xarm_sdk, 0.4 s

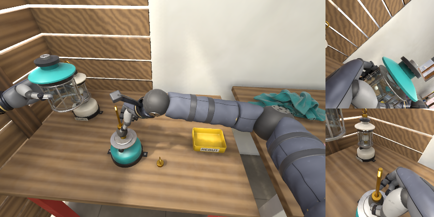R 549 73 944, -6 50 -87, 99 12 0, 20, tips 15 22 124, 15 71 125, 6 43 75, -10 41 66, -22 39 60. L 574 235 1109, -26 -97 0, -96 26 -6, 73, tips 16 -3 124, 20 -92 125, 4 -91 125, -13 -89 122, -28 -91 109. Base. Head -9 41. Camera 134 -13 1368, 74 -12 -66, -16 -99 0
right.set_servo_cartesian([548.5, 73.1, 944.5, 180.0, -30.0, 96.9])
right.set_gripper_position(177)
right.move_thumb(14.8, 22.1, 124.1)
right.move_index(15.2, 70.9, 125.4)
right.move_middle(6.3, 43.3, 74.6)
right.move_ring(-9.7, 40.6, 65.8)
right.move_little(-21.7, 39.3, 59.6)
left.set_servo_cartesian([573.7, 235.1, 1109.1, -91.3, -86.6, 166.5])
left.set_gripper_position(646)
left.move_thumb(15.7, -3.4, 124.3)
left.move_index(20.1, -91.8, 125.4)
left.move_middle(3.5, -91.0, 125.2)
left.move_ring(-13.0, -89.4, 121.5)
left.move_little(-27.8, -91.0, 108.5)
base.move(0.0, 0.0, 0.0)
head.move(-9.2, 41.0)

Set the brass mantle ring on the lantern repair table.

right.set_servo_cartesian([548.1, 73.0, 944.9, 179.9, -30.1, 96.9])
right.set_gripper_position(93)
right.move_thumb(14.9, 28.8, 124.2)
right.move_index(15.3, 63.8, 125.5)
right.move_middle(6.3, 43.3, 74.7)
right.move_ring(-9.7, 40.6, 65.9)
right.move_little(-21.4, 39.8, 59.3)
left.set_servo_cartesian([573.2, 234.9, 1110.4, -90.5, -86.6, 165.7])
left.set_gripper_position(513)
left.move_thumb(19.0, -49.0, 115.4)
left.move_index(20.3, -65.7, 124.3)
left.move_middle(4.0, -78.1, 124.0)
left.move_ring(-12.4, -83.5, 121.5)
left.move_little(-27.7, -90.5, 108.4)
base.move(-0.1, 0.0, 0.0)
head.move(-9.1, 40.9)
